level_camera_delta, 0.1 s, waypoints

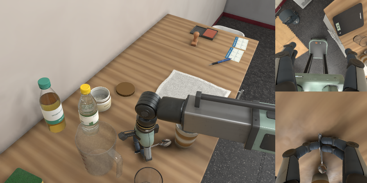R 51 713 446, -1 100 4, -33 -4 94, 3, tips 0 -12 129, 12 9 131, -12 9 130. L 150 387 -36, 0 100 0, -36 0 93, 126, tips 0 75 145, 12 -74 147, -12 -74 147. Camera 712, 4 69 72, 100 -5 0

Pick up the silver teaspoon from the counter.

R499500500500500500497t500502499i500497499m500498499 L500500500
